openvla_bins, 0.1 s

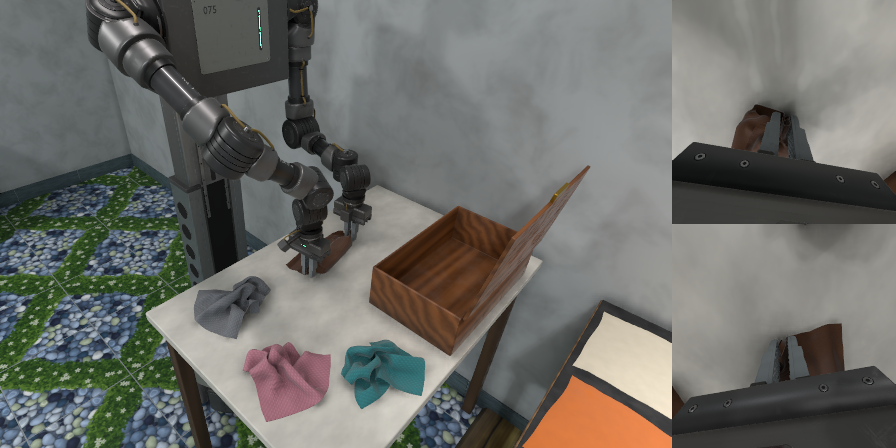R -76 134 1222, -4 82 57, -82 -36 45, 13. L 47 37 1368, -4 82 57, 82 35 -45, 12. Base. Camera 822, 4 -82 -57

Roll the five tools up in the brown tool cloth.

128 128 128 128 128 128 16 128 128 128 128 128 128 14 128 128 128
